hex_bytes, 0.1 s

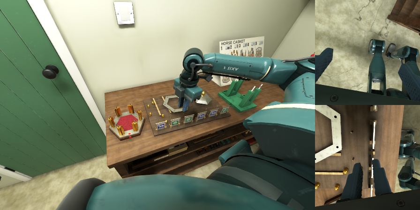R 113 357 367, -1 100 0, 51 0 -86, 18. L -364 250 28, -1 100 0, 87 0 49, 110. Base. Head -29 43. Camera 483, 0 69 73, 100 0 0

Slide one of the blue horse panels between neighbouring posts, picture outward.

93984F8287FF802867D6E800800800800800800000800800800800800
